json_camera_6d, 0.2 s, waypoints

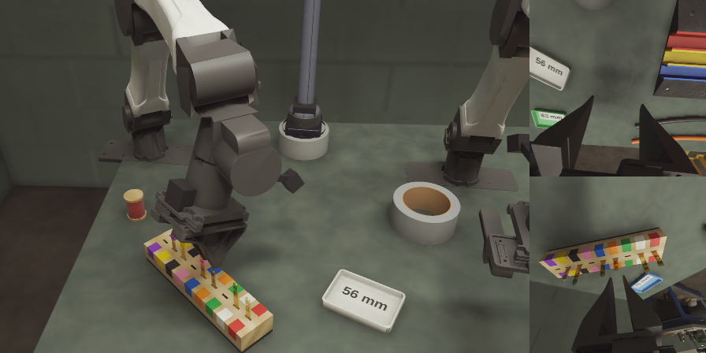R -67 104 692, -29 89 34, 67 44 -60, 17. L 315 102 653, -2 80 60, 98 13 -13, 75. Camera 583, 0 -81 -59
{"right": {"position": [-0.067, 0.104, 0.692], "rotation": [0.685, -0.056, 0.727, 0.669, 0.443, -0.597], "gripper": 0.017}, "left": {"position": [0.315, 0.102, 0.653], "rotation": [0.186, -0.588, 0.787, 0.982, 0.132, -0.134], "gripper": 0.075}}

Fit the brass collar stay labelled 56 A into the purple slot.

{"right": {"position": [-0.068, 0.113, 0.701], "rotation": [0.686, -0.056, 0.726, 0.667, 0.448, -0.595], "gripper": 0.017}, "left": {"position": [0.315, 0.102, 0.653], "rotation": [0.186, -0.588, 0.787, 0.982, 0.132, -0.134], "gripper": 0.075}}
